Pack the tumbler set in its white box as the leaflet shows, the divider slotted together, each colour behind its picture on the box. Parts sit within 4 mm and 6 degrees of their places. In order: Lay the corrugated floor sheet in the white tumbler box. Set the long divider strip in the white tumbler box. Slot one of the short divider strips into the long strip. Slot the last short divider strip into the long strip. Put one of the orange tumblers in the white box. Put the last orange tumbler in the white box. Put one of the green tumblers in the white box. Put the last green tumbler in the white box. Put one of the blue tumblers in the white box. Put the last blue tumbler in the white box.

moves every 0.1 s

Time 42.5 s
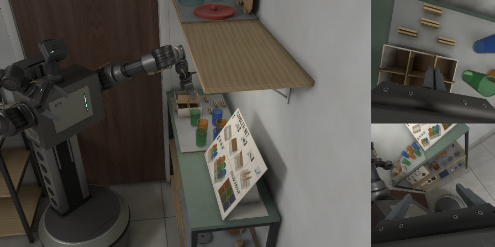C535 R375691553565573522494534406110e306663483 L509763691532595504513499401002e473673635

L499504500501500497500
L499505499501500497500
L499505500500500497500
L499505500500500497500
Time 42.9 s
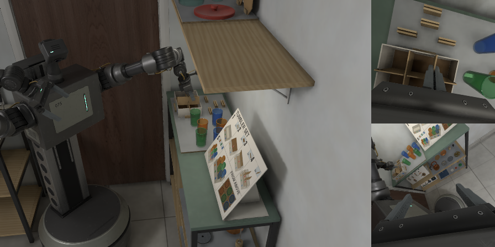C535 R375691553565573522494534406110e306663483 L509765691536593505513500401002e473674634

L498505500
L499505500500500499500
L500505500
L500506500
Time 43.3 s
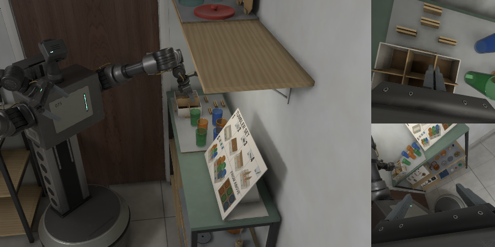C535 R375691553565573522494534406110e306663483 L509767691538592505513500401002e474675634

L500506500
L500506500
L500506500
L500505500
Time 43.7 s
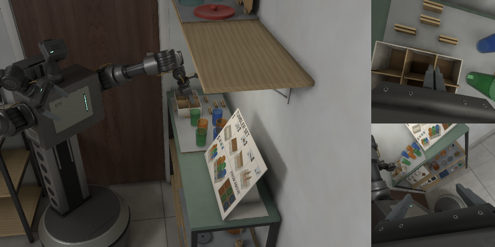C535 R375691553565573522494534406110e306663483 L509769691538593504513500401002e475677634

L500505501
L500506501
L500506500
L500506500
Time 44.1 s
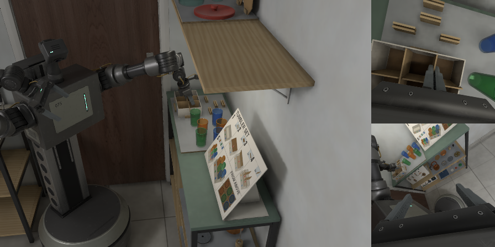C535 R375691553565573522494534406110e306663483 L509771691538593505513500401002e476679635

L500505500500500500528
L500504500
hold
hold
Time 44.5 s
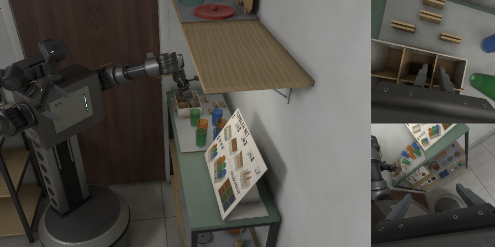C535 R375691553565573522494534406110e306663483 L509773691538593505513500401027e477680635

hold
hold
L495489499
L491478497500500500540
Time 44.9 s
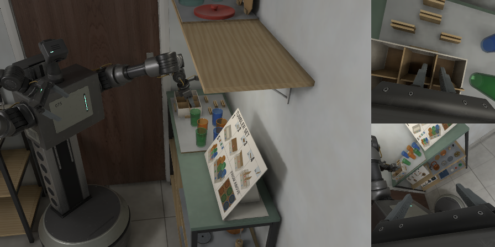C535 R375691553565573522494534406110e306663483 L508772691538593505513500401030e476679635

L492468490500504499540
L496464481500510499540
L503465467500517499540
L508470455500524499533e477474484
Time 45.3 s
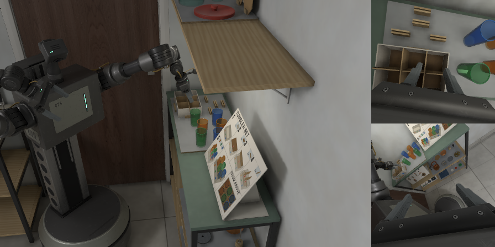C535 R375691553565573522494534406110e306663483 L507758683539592500500500400061e469669630

L511478446499529499500e479478485
L511486442499531499500e480479491
L511492440499532499500e483485492
L510493440499533499500e487490492
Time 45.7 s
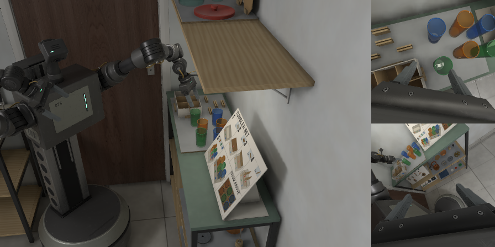C535 R375691553565573522494534406110e306663483 L511752660537591482458499409080e460660625

L509493442499532499500e489490497
L509494445499529499500e492492498
L508499457499522499500
L507505469499516499500
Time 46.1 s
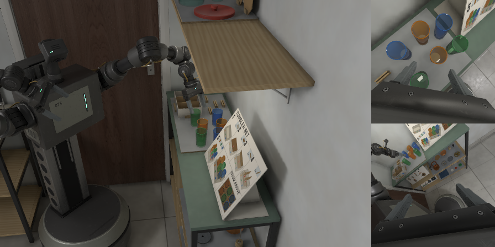C535 R375691553565573522494534406110e306663483 L515750638528591469425500433080e457658622

L505508482499508499500
L503507492
hold
hold
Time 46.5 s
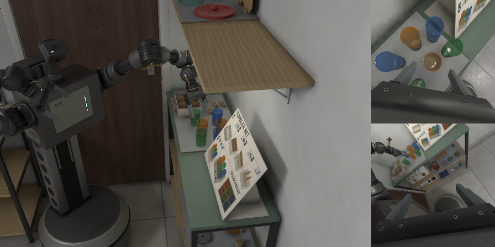C535 R375691553565573522494534406110e306663483 L516752633526590466421500439080e458661621

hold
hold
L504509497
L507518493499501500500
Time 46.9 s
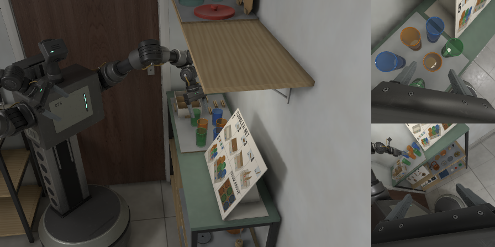C535 R375691553565573522494534406110e306663483 L517753633526590466421500439080e459662621

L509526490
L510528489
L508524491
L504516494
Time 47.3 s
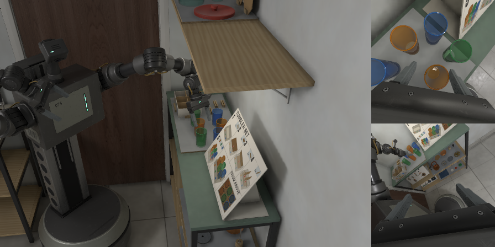C535 R375691553565573522494534406110e306663483 L520764629525590465420499440080e464670619

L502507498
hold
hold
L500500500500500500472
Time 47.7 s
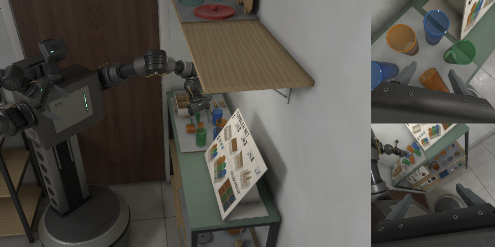C535 R375691553565573522494534406110e306663483 L521766628526590465420499440080e464671619

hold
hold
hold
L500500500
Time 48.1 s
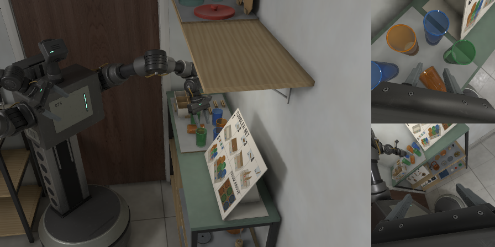C535 R375691553565573522494534406110e306663483 L521766628526590465420499440052e464671619

hold
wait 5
L499494501500500500520
L498488503501499501500
L499488504503495504500
